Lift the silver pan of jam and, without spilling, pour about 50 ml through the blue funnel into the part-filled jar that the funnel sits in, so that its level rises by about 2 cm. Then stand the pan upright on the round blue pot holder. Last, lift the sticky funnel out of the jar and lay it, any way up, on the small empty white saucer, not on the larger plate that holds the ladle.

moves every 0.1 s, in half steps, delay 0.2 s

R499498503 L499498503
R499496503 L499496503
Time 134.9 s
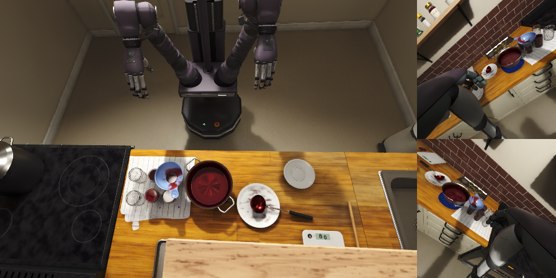C566 R422661384500600500496500400114t515476637i521609641m504609641r487610636l472611618e417674473 L536659388500600500504500600114t515524637i521391641m504391640r487390636l472389618e543673476

R499488503e500490500 L499488503e500490500
R501476502e498478501 L499476503e500478500
R502462504e497462503 L499462503e501462502
R499450503e502454499 L501452502e500454500
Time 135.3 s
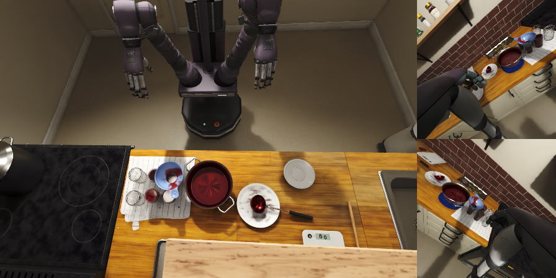C566 R422660384500600500496500400114t515476637i521609641m504609641r487610636l472611618e417673472 L535658388500600500504500600114t515524637i521391641m504391640r487390636l472389618e542671476

R499440503e509450490 L501440502e494448492
R499430503e524454474 L501430502e487448480
R501434502e518452481 L499434503e489448485
R501440502e509450490 L499440503e495448493
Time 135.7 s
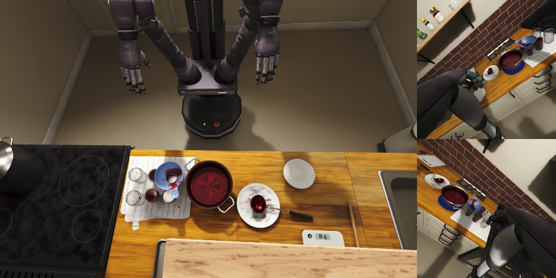C566 R422650384500600500496500400114t515476637i521609641m504609641r487610636l472611618e418665471 L536649388500600500504500600114t515524637i521391641m504391640r487390636l472389618e541663475

R499446503e500446500 L500444504e500446500
R499446503e500446500 L500444504e500446500
R499444503e503448497 L501444502e498446496
R499446503e498446501 L501446502e500446500
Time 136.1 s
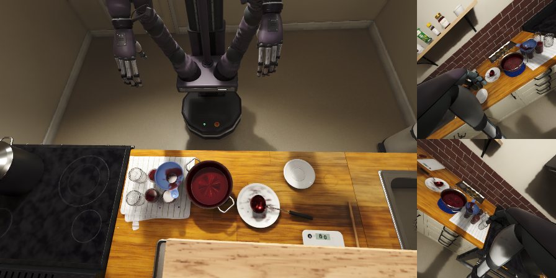C566 R422640384500600500496500400114t515476637i521609641m504609641r487610636l472611618e419656470 L536639389500600500504500600114t515524637i521391641m504391640r487390636l472389618e541654474

R499446503e500446500 L499446503e499446498
R499448503e497446503 L499448503e502446504
R499446503e500446500 L499446503e500446500
R501444502e500446500 L501444502e500446500
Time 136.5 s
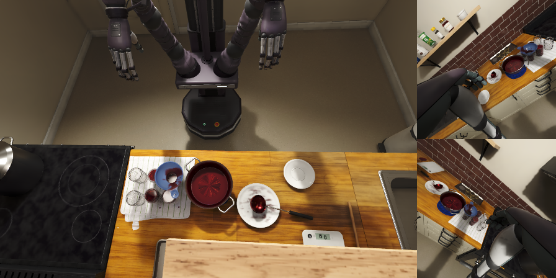C566 R422631384500600500496500400114t515476637i521609641m504609641r487610636l472611618e419647470 L535630389500600500504500600114t515524637i521391641m504391640r487390636l472389618e541645474

R501444502e498444501 L499444503e502446499
R502442504e501446497 L499442503e499446498
R500442504e503448497 L499442503e498446496
R499444503e503448497 L500442504e499446498
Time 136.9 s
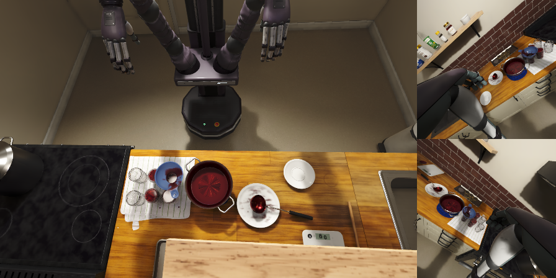C566 R422622384500600500496500400114t515476637i521609641m504609641r487610636l472611618e419638470 L536621388500600500504500600114t515524637i521391641m504391640r487390636l472389618e541636474

R499446503e502446499 L499444503e500446500
R499446503e498446501 L499446503e501446502
R500446504e493444505 L499448503e504446505
R499454503e483440516 L499454503e510444513
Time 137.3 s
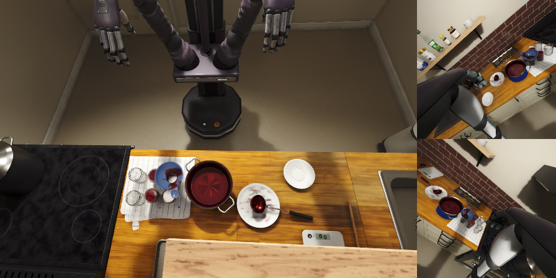C566 R422613384500600500496500400114t515476637i521609641m504609641r487610636l472611618e420628470 L536611388500600500504500600114t515524637i521391641m504391640r487390636l472389618e541626474

R499464503e479446522 L502464504e514450518
R499478503e485464515 L500478504e510468513
hold
hold
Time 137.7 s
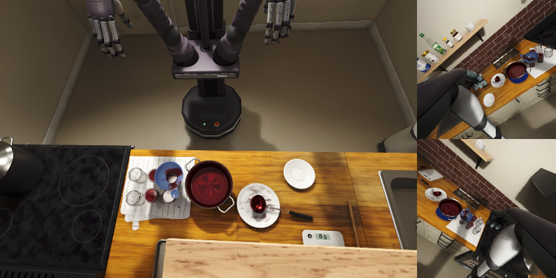C566 R422606384500600500496500400114t515476637i521609641m504609641r487610636l472611618e417619472 L536605389500600500504500600114t515524637i521391641m504391640r487390636l472389618e543618476

hold
hold
hold
Rt506503501i500503499m500501500
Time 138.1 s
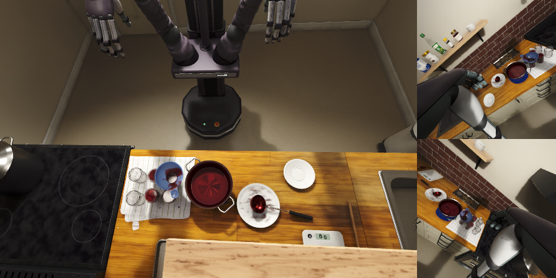C566 R422606384500600500496500400114t515476637i521609641m504609641r487610636l472611618e417619472 L535605388500600500504500600114t515524637i521391641m504391640r487390636l472389618e543618476

Rt534524504i501515495m500511500r500504500
Rt564561492i504534484m500530496r499514497l498506497
Rt564595468i505537479m500544489r497528492l494510493
Rt524609448i504528481m500540484r495539482l490518486
Rt483586452i502513489m500525485l489519483
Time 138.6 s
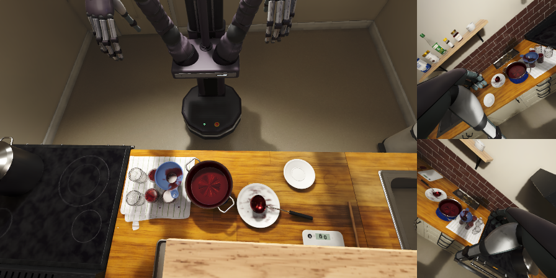C566 R422606384500600500496500400094t579532631i524641627m504640637r486625633l470615616e417619472 L535605388500600500504500600114t515524637i521391641m504391640r487390636l472389618e543618476

Rt472548471i501510490m500513489r498518487l492516485
Rt482517490i501503497m500505494l496510490
Rt496502500i499482511m501490506r500498501l499504496
Rt504496503i497448517m501459518r502474514l502490507
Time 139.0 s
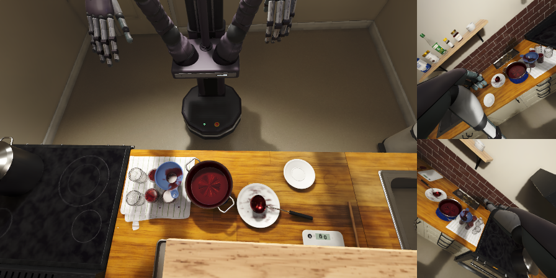C566 R422606384500600500496500400030t565617583i527657612m504666621r482657616l459633600e417619472 L535605388500600500504500600114t515524637i521391641m504391640r487390636l472389618e543618476

Rt504495505i496436507m501438510r504446514l506464515
Rt506494504i497449493m500438498r504433502l508444507
Rt505495503i499475492m500461492r503449491l507450495
Ri500490496l504471490
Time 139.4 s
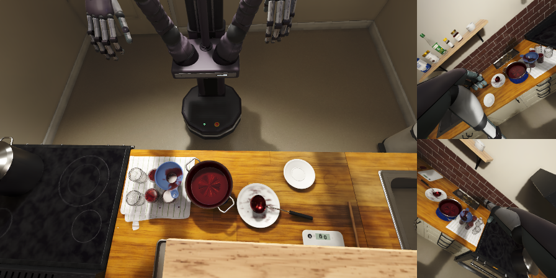C566 R422606384500600500496500400000t568612588i523591624m505603634r486603630l465598614e417619472 L535605388500600500504500600114t515524637i521391641m504391640r487390636l472389618e543618476

Ri500496498m500492497
Rl500496498
R501500497498500501500 L499500498t500490502i500512500m500512500r500512500l501509503
R503504488496498502500l500499499 L497502488497500499500t500489502l501510503
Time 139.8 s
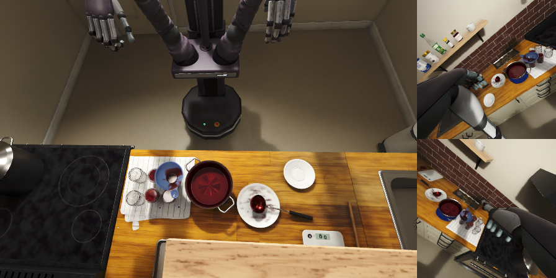C566 R422606384500600500496500400000t572609589i523580619m505584627r488578621l469569604e417619472 L535605388500600500504500600114t515524637i521391641m504391640r487390636l472389618e543618476

R508514468494496502500 L495510469493500499500t500489502i500511500m500512500r500512500l500511501
R514526446492494506500 L492518447490500498500t500487500i500512500m500512500r500512500l500511500
R519538424486492508500 L489528424488500498500t500488500i500512500m500512500r500512500l500511499
R523546407482490510500 L486534408486502497500t500489500i500512500m500512500r500512500l500511500
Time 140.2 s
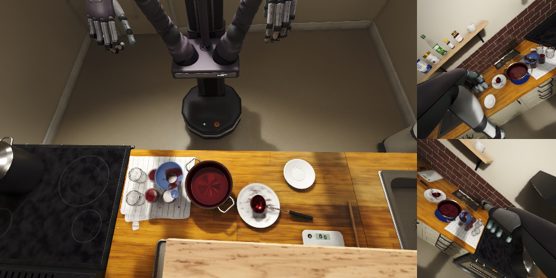C566 R423608379499600497498497400000t572609589i522580619m505584627r488578621l469567603e417619471 L535606384501600497504503600090t515511640i521405641m504406641r488405636l473403621e543618475

R524554400481488511500 L485540400484502498500t500488500i500512500m500512500r500512500l500511500
R528558398480486509500 L487542399481502497500t500489500i500512500m500512500r500512500l500512500
R527564401480484509500 L487544399481502497500t500490500i500512500m500512500r500512500l500512500
R528568403482482508500 L487548399481502497500t500493500i500512500m500512500r500512500l500512500
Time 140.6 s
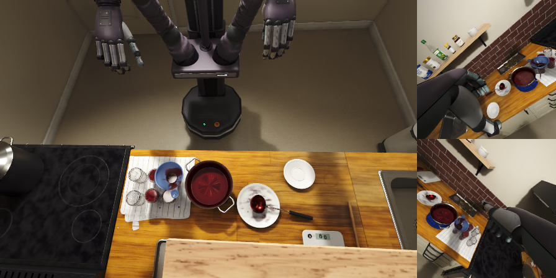C566 R427617362493599487505488401000t572609589i522580619m505584627r488578621l469567603e416621468 L533613367502599489505511599057t515495640i521422641m504422641r488421636l473418621e542620469

R529572407482482508500 L487550401481504497500t500495500i500505500m500505500r500505500l500505500
R530576408481482506500 L489554400480504498500t500495500i500505500m500505500r500505500l500505500
R530580415480482504500 L488556403480506498500t500494500
R530586419480480504500 L490560406480506500500t500501499i500504499
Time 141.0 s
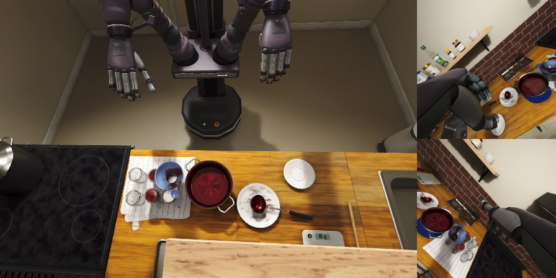C566 R432629345490597477516478404000t572609589i522580619m505584627r488578621l469567603e416623464 L531621349503598479508521598040t515487640i521432641m504432641r488431636l473428621e541622464

R530592424482478504500 L489564409482506499500t501489498i500509498m500505499
R532596429482478504500 L489568409482506499500t500496499i500503499m500501499
R533600435483478501500 L490570411480508500500t501487499i500505499m500503499
R534604442482478499500 L488574413480508500500t499503501i500495501m500498500
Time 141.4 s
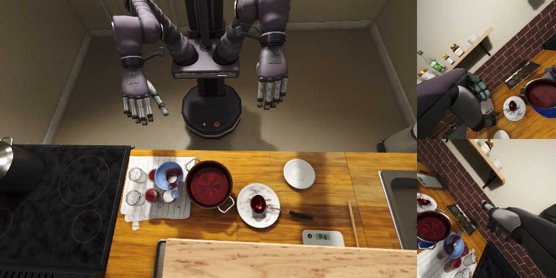C566 R437644330491593466528469409000t572609589i522580619m505584627r488578621l469567603e414625460 L529632332503595469511530595025t516479638i521440639m504437640r488434636l473431621e541625458

R531608451483476496500 L491576419480508500500m500498501
R533612460482476495500 L490580422480510500500
R532616469482476495500 L490584426479510502500
R533616477483476492500 L491590430479510502500
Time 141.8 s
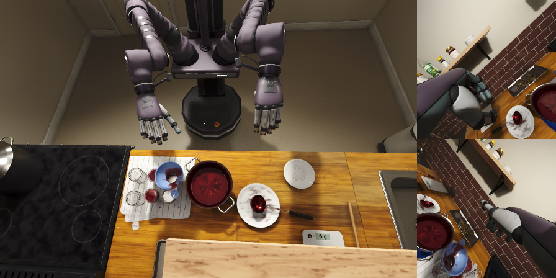C566 R443662320497590456539460417000t572609589i522580619m505584627r488578621l469567603e413628457 L527645316501591459516540590031t515481639i521435640m504435640r488434636l473431621e542629452

R534618487484476489500 L491594434480512504500
R531620495484476487500 L491598439480512504500
R529622507484476483500 L491602445480514504500
R530622520483476481500 L490604452480514504500
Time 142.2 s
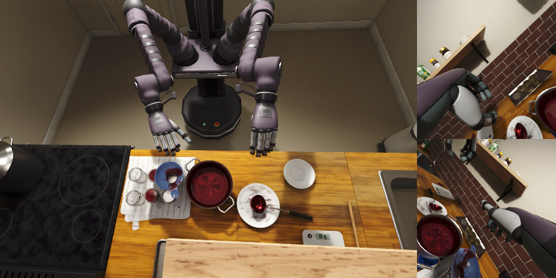C566 R449682316508585448548451427000t572609589i522580619m505584627r488578621l469567603e411631453 L525661304497586449521551584031t515481639i521435640m504434641r488434636l473431621e542634446

R527618532484476479500 L493608459481514506500
R526614545483478477500e470534472 L492610466480514509500
R520612557484480472500 L493614475481514511500
R518606571484482468500 L495616483479516511500
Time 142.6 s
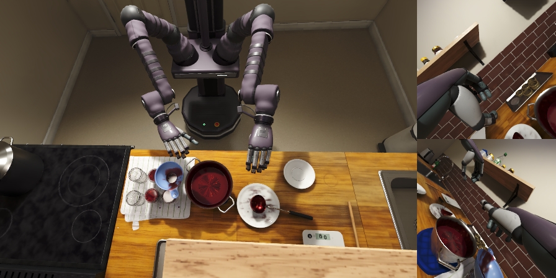C566 R455703320525578442551439439000t572609589i522580619m505583627r488578621l469567603e406636448 L523679295490580440526560576032t515481639i521435640m504434641r488434636l473431621e543639440

R513596571486484467500 L495618493480516513500
R508584560486488469500 L495618504480516515500e525556463
R506572530489490474500 L495614509480514515500
R505560491491494480500 L493610505482514514500
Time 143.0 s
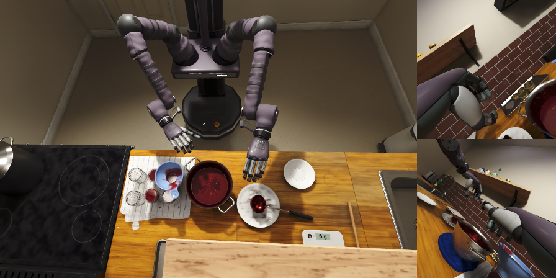C566 R459719331543566439544425450000t572609589i522580619m505583627r488578621l469567603e400643444 L522698293479571433527570566032t515481639i521435640m504434641r488434636l473431621e547648434

R507546456494496487500 L491598493486512513500
R507538431497498493500 L487580480490508511500
R505526432 L484556472
R503516446 L484532474
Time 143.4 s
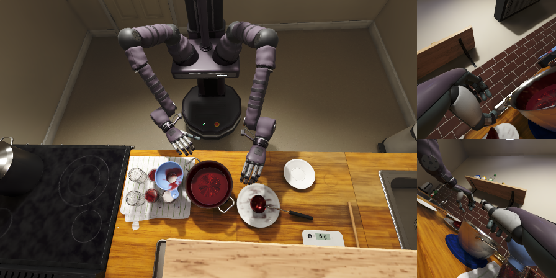C566 R460728326551559438538419455000t572609589i522580619m505583627r488578621l469567603e399654435 L520715291469563429526578557032t515481639i521435640m504434641r488434636l473431621e549659427

R500506470 L490516482
R501502487
L497500499
hold
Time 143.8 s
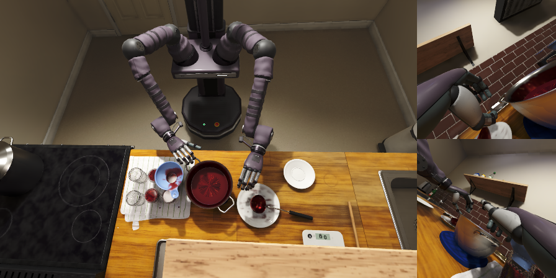C566 R461730319552559438538419455000t572609589i522580619m505583627r488578621l469567603e400660431 L518720287467561428525579556032t515481639i521435640m504434641r488434636l473431621e548665423

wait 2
L501498502
hold
R500496504
hold
R500494504
hold
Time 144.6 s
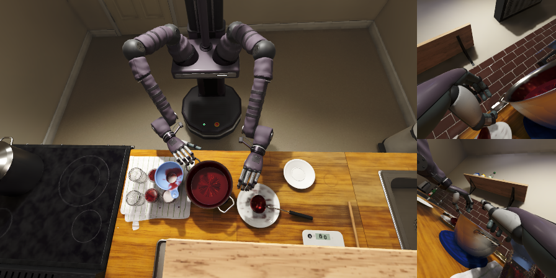C566 R461731319551559438538419455000t572609589i522580619m505583627r488578621l469567603e400660431 L518720287467562428525579556032t515481639i521435640m504434641r488434636l473431621e548665423

hold
hold
R499500503
R499504503
R502512504
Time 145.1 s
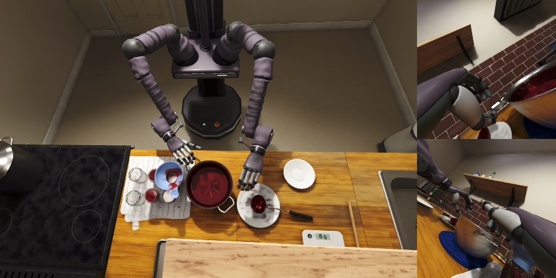C566 R461730319551559438538419455000t572609589i522580619m505583627r488578621l469567603e400660431 L518720287467562428525579556032t515481639i521435640m504434641r488434636l473431621e548665423

R502518504
R502526504
R499530503
R499534503
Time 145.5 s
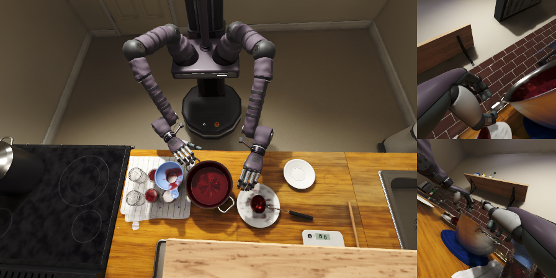C566 R461733319551559438538419455000t572609589i522580619m505583627r488578621l469567603e400661431 L518720287467562428525579556032t515481639i521435640m504434641r488434636l473431621e548665423

R499532503
R499528503
R499522503
Ri500499500
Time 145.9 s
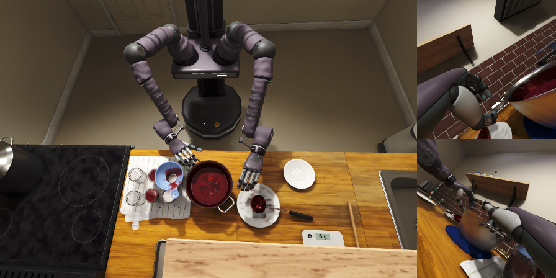C566 R461739319551559438538419455000t572608589i522581619m505583627r488578621l469567603e401665429 L518720287467562428525579556032t515481639i521435640m504434641r488434636l473431621e548665423

Ri500499500
hold
R499498503i499484491m500483490r501484490l502487491
R501498502
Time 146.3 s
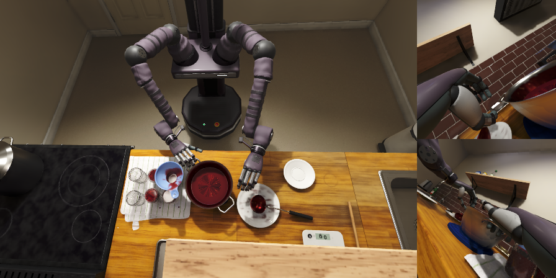C566 R461740319551559438538419455000t572609589i522580619m505583627r488578621l469567603e400666428 L518720287467562428525579556032t515481639i521435640m504434641r488434636l473431621e548665423

R500498500i500501501m500483489r500489493l502488491
Rm500486487r499507505l501491489
Rm500488487l501492489
Rm500490486l501493489
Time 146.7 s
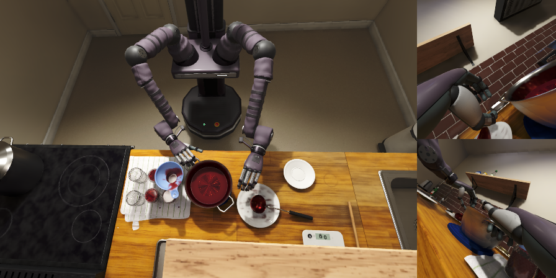C566 R461740319551559438538419455000t572609589i522574617m505562613r488566614l471552591e401666428 L518720287467562428525579556032t515481639i521435640m504434641r488434636l473431621e548665423

Rm500502503l500495489
Rl500495488
Rm501505508l500496488
Rl500496488
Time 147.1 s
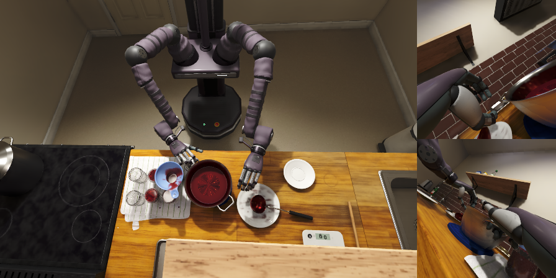C566 R461740319551559438538419455000t572609589i522577619m504559609r487573618l472544575e401666428 L518720287467562428525579556032t515481639i521435640m504434641r488434636l473431621e548665423

Ri500494495m500498498r500495496l500498493
Rt499501500i500493494l500500501
Rt497502499i500493495m500497497r501494496l500500501 L499498503
Rt495502499i500494497m500497497r501495497
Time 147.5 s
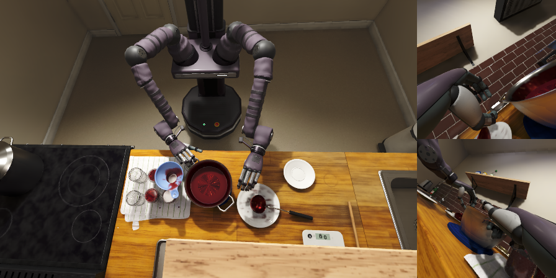C566 R461740319551559438538419455000t572609589i522572614m505559610r487569615l472540565e401666428 L518720287467562428525579556032t515481639i521435640m504434641r488434636l473431621e548665423

Ri500494496m500497496r501494496l500500499
Rt495502499m500497497
Rt494503499i500495496m500497496r500495496
R499498503t494503499i500495496m500497496r500495496
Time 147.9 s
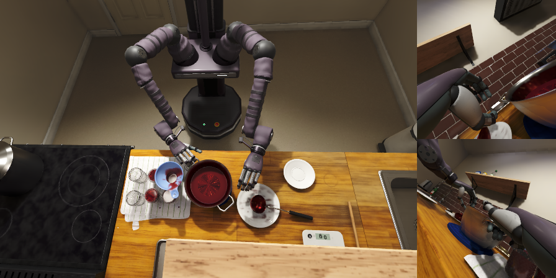C566 R461740318551559438538419455000t566611588i522566610m505556606r488562611l472540566e401666428 L518720287467562428525579556032t515481639i521435640m504434641r488434636l473431621e548665423

R501498502i500495496m500497496r500495496
Ri500495496m500497496r500496496
R501500502t499500500i500496497r500496497l500500499
R501500502m500498497
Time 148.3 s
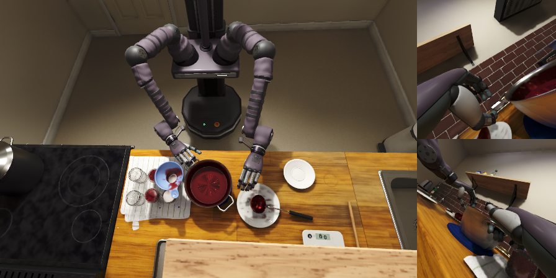C566 R462740318551559438538419455000t561614587i522561605m505553602r488558606l472540566e401666428 L518720287467562428525579556032t515481639i521435640m504434641r488434636l473431621e548665423

R500500500t499500500i500498498m500498497r500498498
R500498500i500498498r500498498l500500499
R500498500i500498498m500498497
R502498499i500498498r501498498
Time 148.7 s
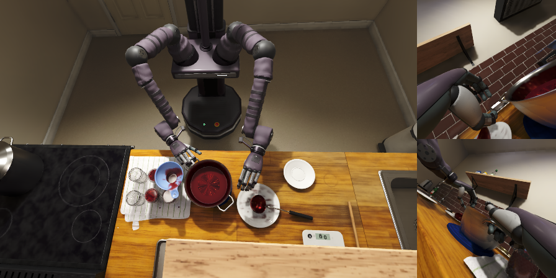C566 R462740318551559438538420454000t560614587i522559603m505551599r488555604l472540565e401666428 L518720287467562428525579556032t515481639i521435640m504434641r488434636l473431621e548665423

R502498499i500498498m500498497l500500499
R504496498i500498498r500498498
R504496498i499498498m500499497r500498498
R506496498i500498498m500499497r500498498l500500499
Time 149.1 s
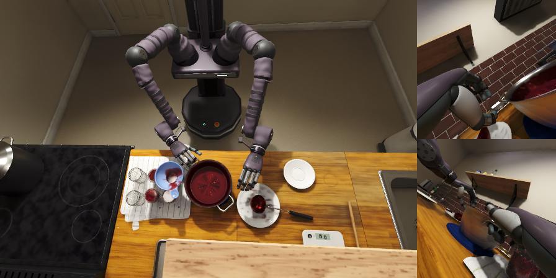C566 R462740317551559438538419454000t560614587i522557601m505549595r489553602l472540563e402667427 L518720287467562428525579556032t515481639i521435640m504434641r488434636l473431621e548665423

Ri500498498
R504496498t499500500r500499499
R503496497m500499499
R503494497i500499499r500499499
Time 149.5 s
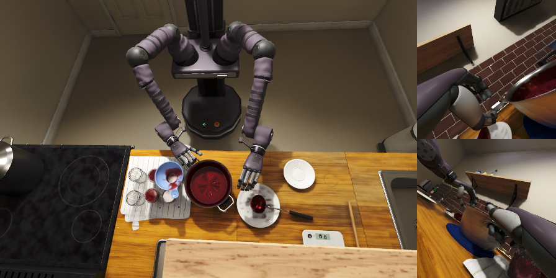C566 R463740316551559438538419455000t559614587i522554598m505548592r489551600l472540562e402667427 L518720287467562428525579556032t515481639i521435640m504434641r488434636l473431621e548665423

R503494497
R504494498i500498498m500500499r500498498
R504494498501500502500i500498497m500499498r500498497
R504494498
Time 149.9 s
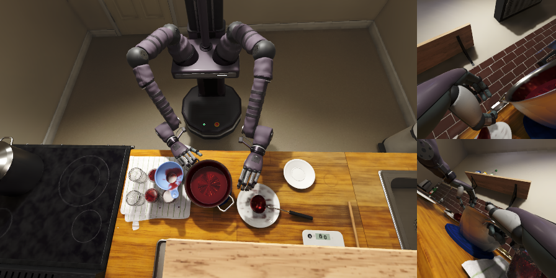C566 R463739315551559437537419455000t559614587i522553597m505547592r489550599l472540562e402667427 L518720287467562428525579556032t515481639i521435640m504434641r488434636l473431621e548665423

R503494497i500498497m500499498r500498497
R505496496i500498497m500499498r500498497
R506496498503500501500i500498497m500499498r500498497
R504496498m500499497l500500499
